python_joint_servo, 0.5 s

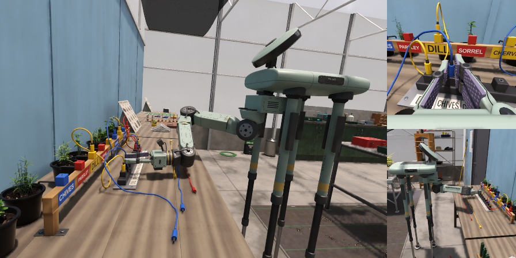R joints 39 97 -115 130 -12 -82 -67, 794 161 899, 99 15 -4, 15 -99 2, 12. Torso joints 614. Base. Camera 654 966 1174, -14 -98 -16, -99 13 8
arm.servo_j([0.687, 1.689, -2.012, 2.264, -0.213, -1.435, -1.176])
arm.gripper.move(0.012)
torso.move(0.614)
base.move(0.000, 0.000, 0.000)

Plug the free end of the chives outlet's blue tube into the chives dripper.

arm.gripper.move(0.022)
